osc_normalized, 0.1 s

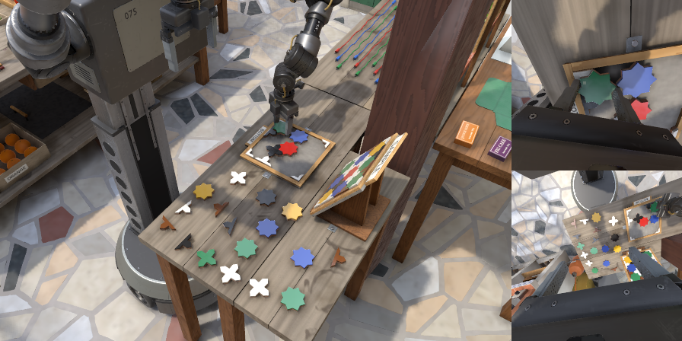R 313 -46 1332, 0 0 -100, 0 100 0, 110. L 299 337 833, 0 0 -100, 95 -31 0, 60. Base. Camera 944 -603 1879, -42 51 -75, 78 63 0

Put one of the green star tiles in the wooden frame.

[0.000, 0.000, 0.000, 0.000, 0.000, 0.000, -1.00, 0.000, 0.000, 0.000, -0.004, 0.006, 0.000, 0.14, 0.000, 0.000, 0.000]
